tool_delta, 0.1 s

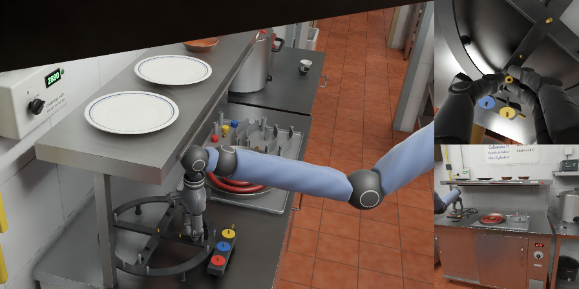R -17 983 1122, 3 100 0, -26 1 97, 3, tips 0 -14 176, 15 11 178, -15 11 178. Base. Camera 1070, 3 51 86, 100 -5 0

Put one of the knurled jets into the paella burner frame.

R501500505500500500497t500505498i500498499m500496498 B500500500
